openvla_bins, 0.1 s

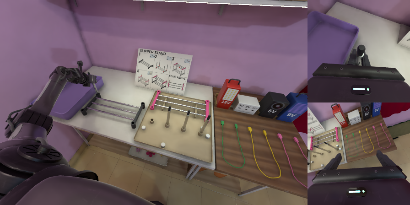R 469 162 288, 20 5 98, 89 42 -20, 110. L -422 -146 871, -2 -2 100, 100 -2 2, 15. Base. Head 26 45. Camera 664, 0 -70 -71

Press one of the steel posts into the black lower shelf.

128 128 128 128 128 128 255 128 130 130 128 128 128 0 128 128 128 128 128
